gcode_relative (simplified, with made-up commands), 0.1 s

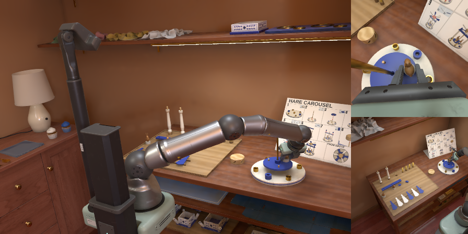R 624 -413 853, 47 41 -78, 66 -75 0, 31. Camera -850 -786 1594, 79 53 -32, 52 -85 -10

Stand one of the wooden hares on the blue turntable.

G91 G1 X0.0 Y0.0 Z-0.4 A0.0 B0.0 C0.0 S40.7
